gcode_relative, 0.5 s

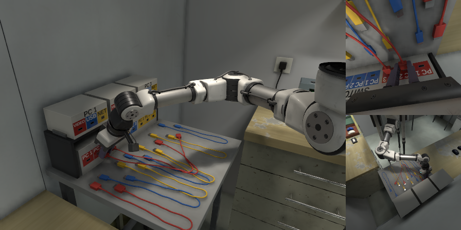R 821 146 55, 48 10 -87, -20 98 0, 20. Base. Camera 250 507 502, 56 -71 -43, -77 -63 3

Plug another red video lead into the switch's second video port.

G91 G1 X15.8 Y2.9 Z-3.0 A0.2 B-1.3 C0.1 S0.0
M100 (base) -0.3 -0.1 0.0
